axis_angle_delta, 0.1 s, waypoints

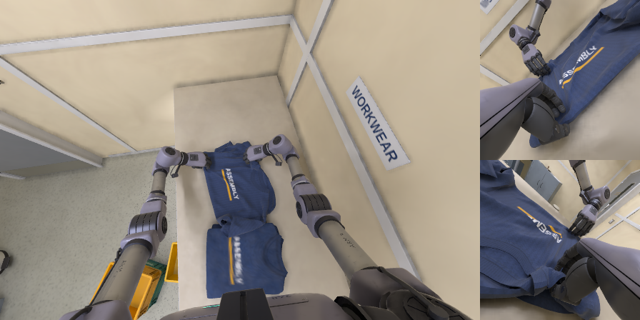R 523 -106 31, 8 10 -99, -1 99 10, 22, tips 15 28 124, 22 65 125, 5 65 125, -12 66 122, -32 66 109. L 521 160 29, 7 -10 -99, 0 99 -11, 22, tips 15 -29 124, 22 -65 125, 5 -65 125, -12 -66 122, -32 -67 110. Base. Camera 216 -6 868, 36 -4 -93, -11 -99 0

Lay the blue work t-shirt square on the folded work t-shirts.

right position: 0.0 0.0 0.0; gripper: 2.6; thumb: 0.0 -0.2 0.0; index: 0.0 0.1 0.0; middle: 0.0 0.2 0.0; ring: 0.0 0.2 0.0; little: 0.0 0.2 0.0
left position: 0.0 0.0 0.0; gripper: 2.4; thumb: 0.0 0.1 0.0; index: 0.0 -0.1 0.0; middle: 0.0 0.1 0.0; ring: 0.0 0.0 0.0; little: 0.0 0.0 0.0
base: 0.0 0.0 0.0
